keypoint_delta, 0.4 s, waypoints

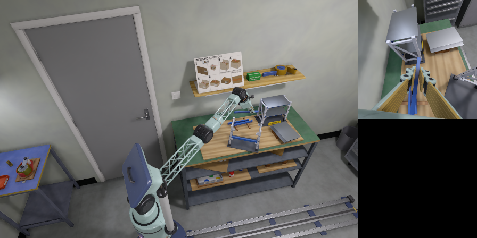R 580 1432 1594, 50 83 24, 2 27 -96, 11. Base. Camera 1678, -5 68 73, 100 8 0

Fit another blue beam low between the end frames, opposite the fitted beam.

R500499500500504489499498510 B531480500
